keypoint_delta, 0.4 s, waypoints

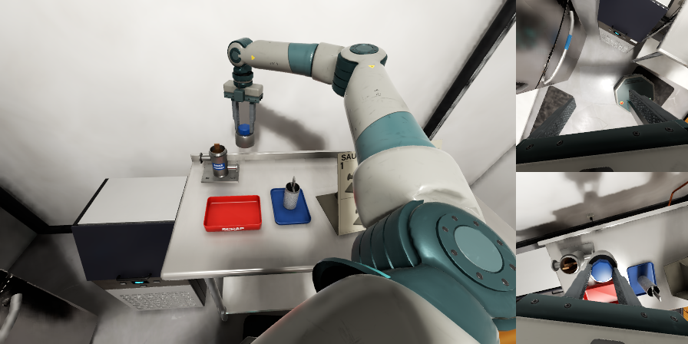R -47 406 699, 0 100 1, 94 1 -33, 50. L -474 339 -68, -5 100 3, 79 2 62, 128. Base. Head -40 44. Camera 1595, 1 68 74, 100 -1 0

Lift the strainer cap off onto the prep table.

R579615492523500515477500478 L498500499499499501499499500 B500500500
